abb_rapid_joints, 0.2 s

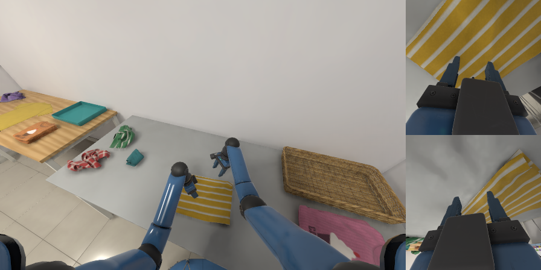R joints -6 33 69 18 -106 72, 598 -95 861, -11 29 -95, -89 -46 -3, 58. L joints -16 9 106 12 -108 -44, 469 54 859, 4 -22 -97, -91 -42 5, 58. Torso joints 668. Base. Head 0 42. Camera 114 0 1601, 74 0 -67, 0 -100 0
T_ROB_R: MoveAbsJ [-5.9,32.8,68.6,18.2,-105.6,72.4], vmax, fine, tool0;
T_ROB_R: g_MoveTo 57.9;
T_ROB_L: MoveAbsJ [-16.4,8.6,105.8,12.2,-107.8,-44.0], vmax, fine, tool0;
T_ROB_L: g_MoveTo 57.5;
Set_torso [667.9];
Set_base [0.0,0.0,0.0];
Set_head [0.0,42.0];

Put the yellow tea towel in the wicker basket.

T_ROB_R: MoveAbsJ [-7.9,32.4,69.3,15.8,-106.2,65.3], vmax, fine, tool0;
T_ROB_L: MoveAbsJ [-19.6,6.6,108.4,10.1,-108.8,-32.8], vmax, fine, tool0;
Set_base [0.1,-0.2,0.0];
Set_head [0.0,42.2];
